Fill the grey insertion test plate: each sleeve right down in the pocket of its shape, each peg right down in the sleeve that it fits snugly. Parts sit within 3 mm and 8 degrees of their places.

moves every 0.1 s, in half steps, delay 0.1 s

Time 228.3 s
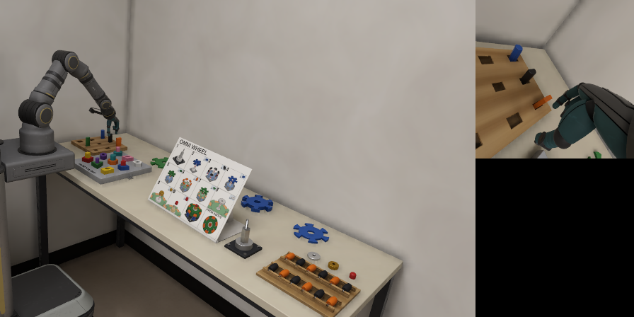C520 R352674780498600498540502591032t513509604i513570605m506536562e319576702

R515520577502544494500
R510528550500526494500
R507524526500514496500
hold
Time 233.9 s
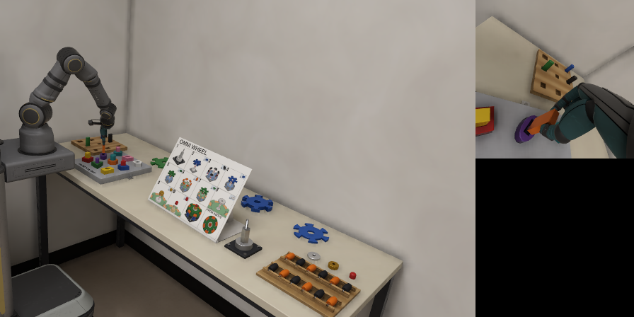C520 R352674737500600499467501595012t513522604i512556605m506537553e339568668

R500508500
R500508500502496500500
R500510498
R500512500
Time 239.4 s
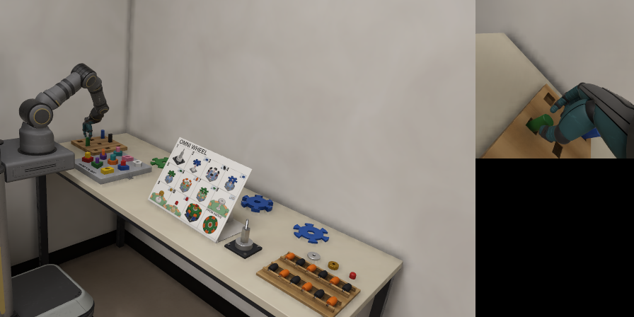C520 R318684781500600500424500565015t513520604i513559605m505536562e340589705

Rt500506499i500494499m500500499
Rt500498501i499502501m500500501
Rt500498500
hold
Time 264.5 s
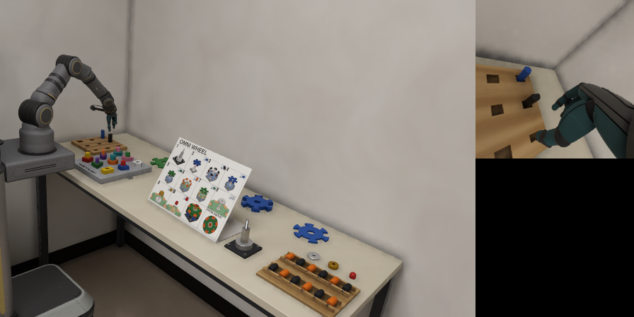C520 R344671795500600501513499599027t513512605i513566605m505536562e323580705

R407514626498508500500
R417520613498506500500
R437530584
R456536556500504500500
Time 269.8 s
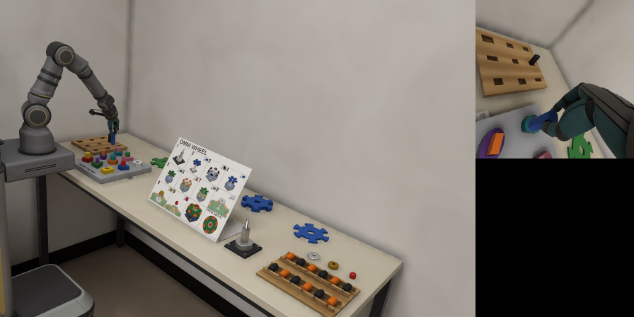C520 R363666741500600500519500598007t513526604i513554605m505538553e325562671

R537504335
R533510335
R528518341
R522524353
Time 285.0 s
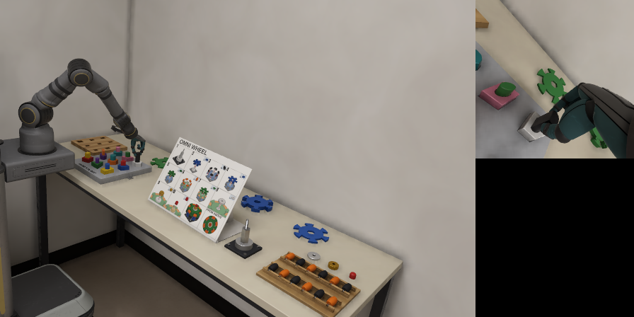C520 R398680726501600500565499576009t512524604i513554605m506537553e353578658

R502514500
R502514500
R502516500
R500514502
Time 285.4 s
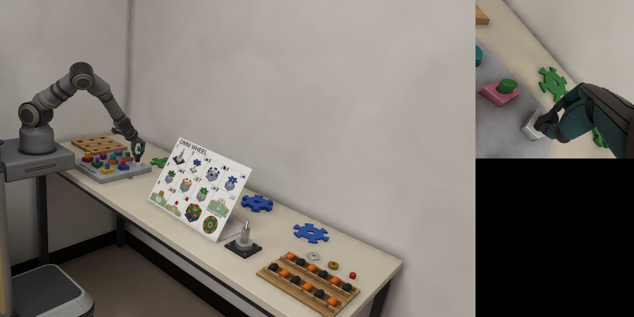C520 R398682726501600500565499576009t512524604i513554605m506537553e355580657

R500514502
R500514500
R500516500
R500514500
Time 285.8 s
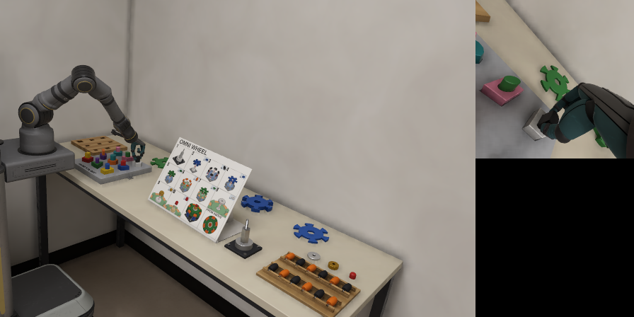C520 R398685726501600500565499576009t512524604i513554605m506537553e357583655

R500510500
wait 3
Rt501511497i502489497
R502500500t501504499i501496499
Rt500499500i500501500
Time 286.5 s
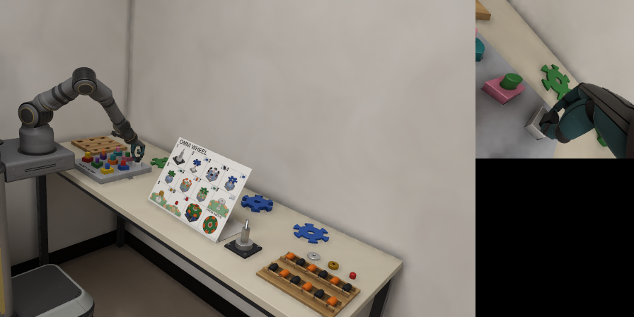C520 R398686726501600500565499576009t512524604i513554605m506537553e358584654

Rt500499500i500501500
R500498502t500498500i500502500
R500494500t500498500i500502500
R500476500t500494500i500506500m500500501
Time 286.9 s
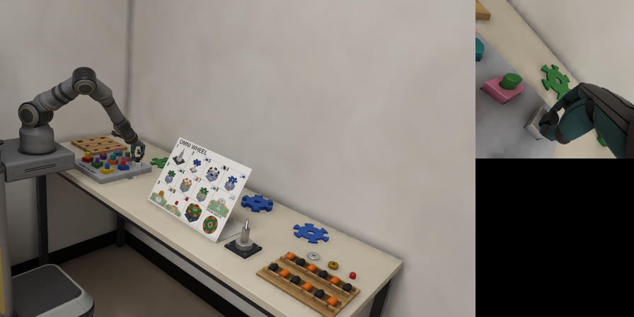C520 R398686726501600500565499576013t512521604i513556605m506537553e358584655

R500456500500502500500t500497500i500503500m500499503
R494436498500506500500t500493500i500508500m500500505
R490426494500510502500t500489500i500512500m500500505e418426545
R488420492500514500500t500484500i500516500m500500505
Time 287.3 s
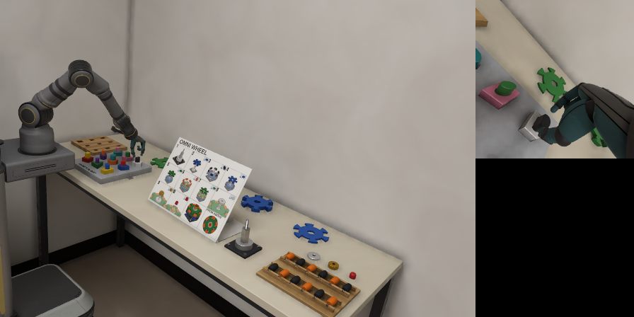C520 R398679726501600500567499575021t512516604i513562605m506537557e353578658

R486408487500522500500t500486500i500513500m500500504
R479394483500530500500i500508500
R475398481500532502500m500500502
R473412481498526504500
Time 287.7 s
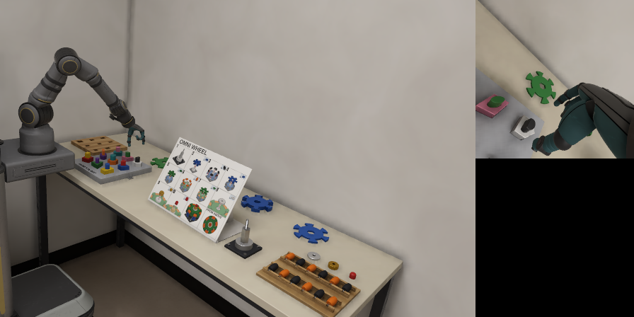C520 R395664724501600500575499566044t512501604i513577605m506537561e340568659

R480442489498518504500
R490468494
hold
hold
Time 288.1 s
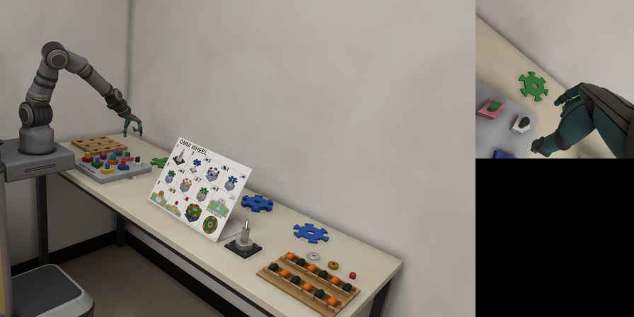C520 R392654722500600500582500558045t512500604i513578605m505536562e330563656

hold
hold
hold
hold
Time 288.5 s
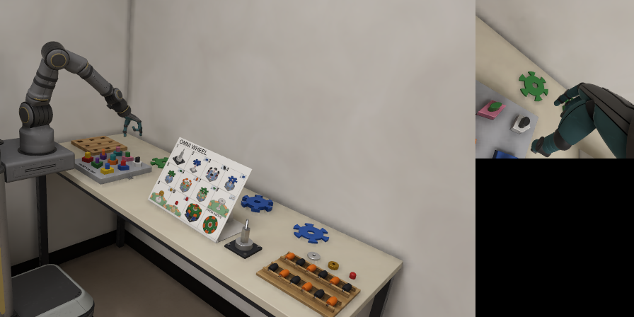C520 R392654722500600499582501558045t512500604i513578605m505536562e329563656

hold
hold
hold
hold
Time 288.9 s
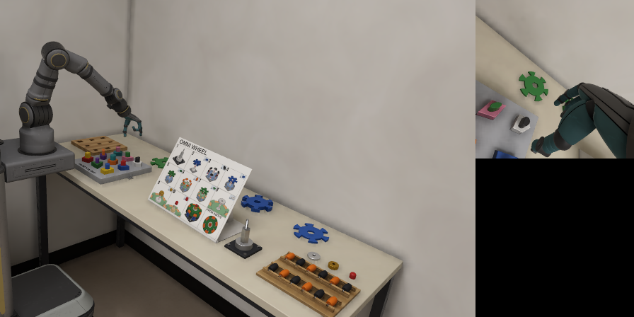C520 R392654722500600499582501558045t512500604i513578605m505536562e329563656

done
